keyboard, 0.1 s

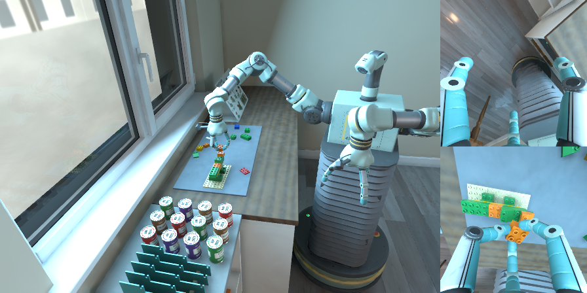R -53 689 1142, 1 100 2, 58 -2 81, 23, tips 0 -14 142, 19 8 145, -21 9 145. L 395 601 712, 0 100 0, -90 0 45, 142, tips 0 82 147, 71 -41 147, -71 -41 147. Base. Camera 841, -4 51 86, 100 7 0

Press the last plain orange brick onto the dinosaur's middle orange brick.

R> a3 f7 s6 q3 x15 thumb 0 -1 1 middle -1 1 1
